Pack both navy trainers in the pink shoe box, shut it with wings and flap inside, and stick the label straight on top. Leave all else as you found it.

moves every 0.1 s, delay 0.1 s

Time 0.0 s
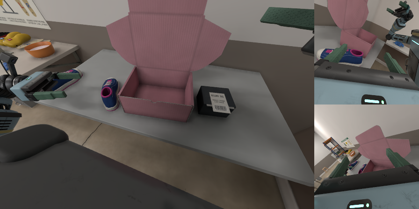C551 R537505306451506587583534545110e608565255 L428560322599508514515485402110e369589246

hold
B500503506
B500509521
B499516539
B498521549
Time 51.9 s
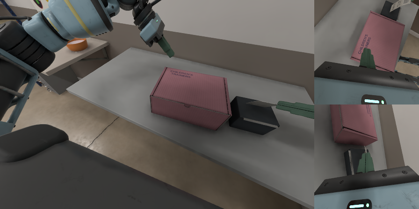C551 R582552299465551579519421559000e638538192 L515549350564576493485504401000e415529319

R459479523e497489554
R457485524e494490554
R455494525e489492556
R454501525
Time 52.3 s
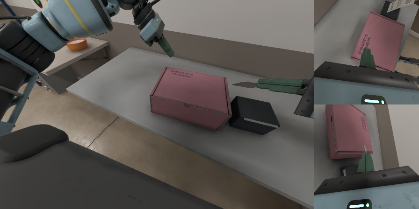C551 R564543309465551579519421559000e635533216 L515548350564576493485503401000e415529319

R454505525
R455507525
R455507525e475498549
R460506522
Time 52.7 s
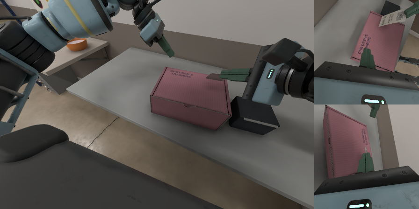C551 R544546320465551579519421559000e626533239 L515548350564576493485503401000e415529319

R469504516
R481503510
R493501504
hold
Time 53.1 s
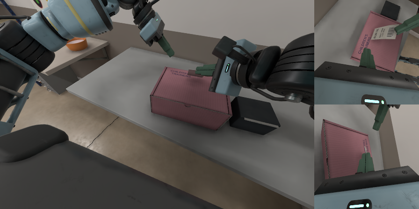C551 R532547326465551579519421559000e619533248 L515548350564576493485503401000e415529319

hold
hold
R499507499 L506504495
R499515498 L514508490
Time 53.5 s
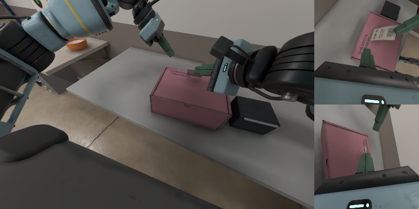C551 R532548326465551579519421559000e619533248 L516549349564576493485503401000e415529319

R499518496 L520511486
R498519494499500500500 L523513484500499500500
R497519492497500500500 L524514483
R497519491497500501500e502506498 L523514484e512500501
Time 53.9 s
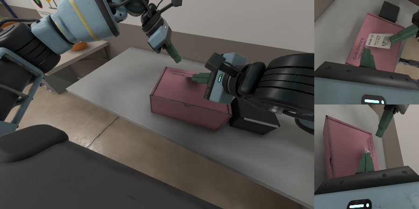C551 R531556324465552578519423560000e620538248 L525554343564576493485504401000e420530320

R497518492498500501500 L520515486
R498516494498500501500 L516516488
R499510497 L510517492
L506515496
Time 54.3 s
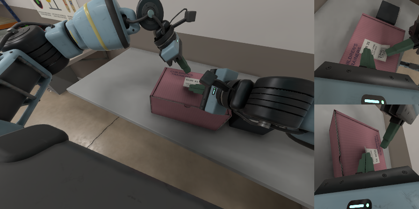C551 R531562322465553577520424562000e620541247 L532560338565576493485504401000e424532321

L503514498
L502511498
L501507499
hold
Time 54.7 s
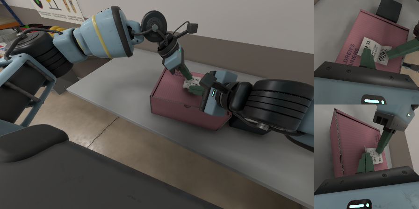C551 R531563322465553577520424562000e620541247 L534566337565576493485504401000e424534321

hold
hold
L500501500
L500504500
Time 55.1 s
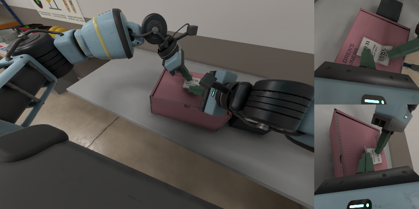C551 R531563322465553577520424562000e620541247 L534566337565576493485504401000e424535321

L500506500
L500507500
L500508500
L500507500
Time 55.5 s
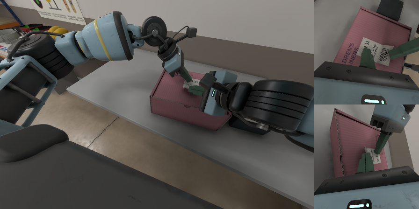C551 R531563322464553577520424562000e620542247 L534568337565576493485504401000e424536321

hold
hold
R500500500500500500500
hold
hold
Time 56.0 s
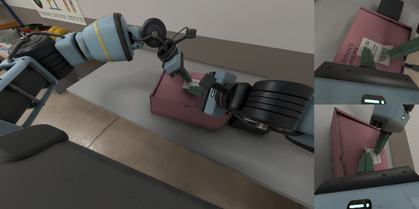C551 R531563322464553577521424562000e620542247 L534568337565575493485504401000e424536321

hold
R500500500500500500513
hold
hold
R500499500
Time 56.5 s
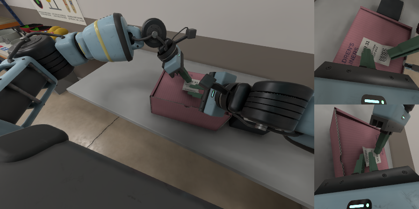C551 R531564322465553577521424562013e620542247 L534568337565575493485504401000e424536321

R499499497
R498499492500500499500
R496499487
R496499483499500500500
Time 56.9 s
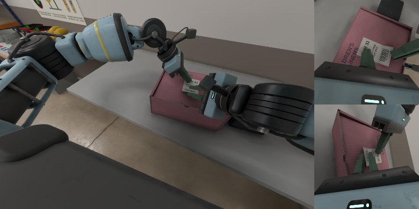C551 R530563318465554577520424562013e620542247 L534568337565575493485504401000e424536321

R500497481497500501500
R512490480494500502500
R523484479491500503500e519481472 L500503500
R530482479490500503500e521479465 L500497500
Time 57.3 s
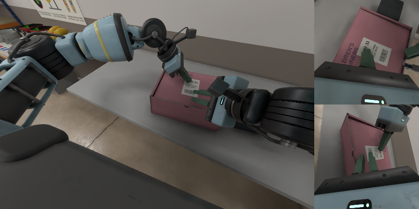C551 R536558308463560571523431569013e625538240 L534568337565576493485504401000e424536321

R528482481490500503500 L499493496
R521486485492499503500 L496494487
R513490490495499502500 L494500483
R506496496497500501500 L496507489
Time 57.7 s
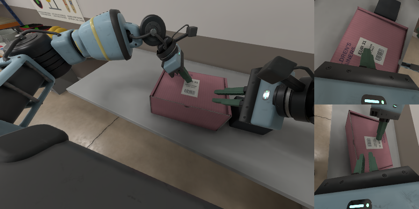C551 R544552302460565565524439576013e631533229 L532567332565576493485504401000e422534321

L499510497
L500508501
R500500500 L500503501
L500497501
